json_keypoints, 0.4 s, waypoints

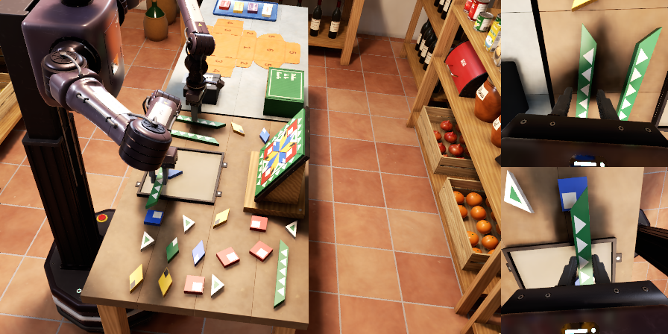R 263 -156 62, 0 -1 -100, -100 10 0, 26. L 344 221 42, 0 0 -100, -20 -98 0, 43. Base. Camera 475 -1185 1073, 5 74 -67, 100 0 7
{"right": {"points": [263.5, -155.4, 181.9, 286.0, -158.6, 61.8, 240.2, -154.1, 62.0]}, "left": {"points": [343.6, 221.3, 162.5, 337.8, 190.5, 42.4, 350.2, 252.2, 42.5]}, "base": [0.0, 0.0, 0.000]}

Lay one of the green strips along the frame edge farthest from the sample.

{"right": {"points": [230.9, -65.5, 173.2, 250.1, -67.2, 53.2, 211.1, -63.7, 53.3]}, "left": {"points": [343.0, 222.3, 162.5, 337.4, 191.4, 42.5, 349.5, 253.2, 42.5]}, "base": [-0.4, -0.7, -0.001]}
